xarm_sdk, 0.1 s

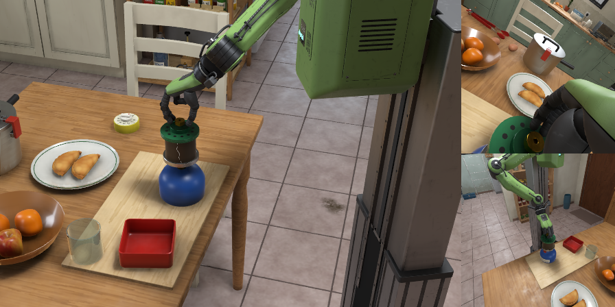R 310 -435 247, 4 0 -100, 88 -48 3, 31, tips 16 23 124, 24 69 125, 7 70 125, -10 40 61. Base. Camera 411 947 1086, -14 -82 -56, -99 16 1
arm.set_servo_cartesian([309.9, -435.2, 247.3, 178.1, -1.2, 61.3])
arm.set_gripper_position(278)
arm.move_thumb(15.6, 23.2, 123.8)
arm.move_index(23.8, 69.4, 125.0)
arm.move_middle(6.6, 69.8, 125.2)
arm.move_ring(-10.0, 40.3, 60.6)
base.move(0.0, 0.0, 0.0)

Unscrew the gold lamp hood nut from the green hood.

arm.set_servo_cartesian([310.6, -434.1, 247.2, 177.0, -0.1, 38.3])
arm.set_gripper_position(281)
arm.move_thumb(15.1, 22.6, 123.7)
arm.move_index(23.8, 70.0, 125.0)
arm.move_middle(6.6, 70.4, 125.2)
arm.move_ring(-10.0, 40.3, 65.6)
base.move(-0.2, 0.0, 0.0)
